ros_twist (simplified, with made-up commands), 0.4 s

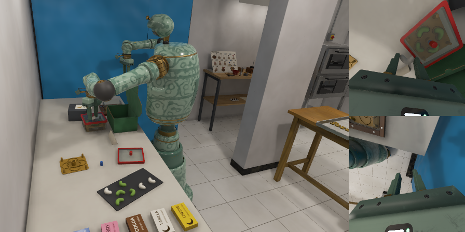R 422 -339 219, 1 0 -100, 88 -48 1, 31. L 398 276 111, 0 1 -100, -24 -97 -1, 38. Base. Camera -213 1455 715, 11 -91 -40, -98 -16 10

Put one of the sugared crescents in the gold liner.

right_twist: {linear: {x: 0.000, y: 0.000, z: 0.000}, angular: {x: 0.00, y: 0.00, z: 0.00}}
right_gripper: {position: 0.031}
left_twist: {linear: {x: 0.088, y: -0.224, z: 0.020}, angular: {x: 0.00, y: 0.00, z: -0.52}}
left_gripper: {position: 0.037}
cmd_vel: {linear: {x: 0.000, y: 0.000}, angular: {z: 0.000}}
